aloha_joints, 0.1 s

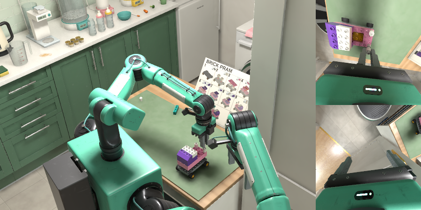R joints 133 65 -92 126 -52 108 -96, 364 -293 352, 0 0 -100, 30 96 0, 110. L joints 108 31 -105 110 103 -79 -2, 518 86 135, 0 -1 -100, 98 20 0, 14. Torso joints 645. Base. Camera -309 -966 1314, 41 70 -58, 83 -55 -8
[1.888, 0.538, -1.840, 1.925, 1.792, -1.370, -0.042, 0.13, 2.330, 1.134, -1.608, 2.191, -0.912, 1.892, -1.681, 1.00, 0.645, 0.000, 0.000, 0.000]

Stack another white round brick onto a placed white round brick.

[1.881, 0.536, -1.843, 1.925, 1.785, -1.366, -0.039, 0.00, 2.330, 1.134, -1.608, 2.190, -0.912, 1.892, -1.681, 1.00, 0.645, 0.000, 0.000, 0.000]
